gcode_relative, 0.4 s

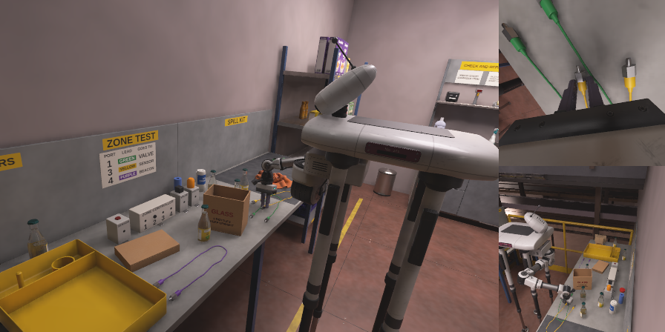R 515 -250 876, -11 20 -97, 96 -25 -16, 20. Base. Camera -14 1025 1562, 43 -85 -32, -88 -48 9

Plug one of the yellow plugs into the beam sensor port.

G91 G1 X-0.1 Y-0.1 Z-0.6 A0.1 B0.3 C0.5 S0.0
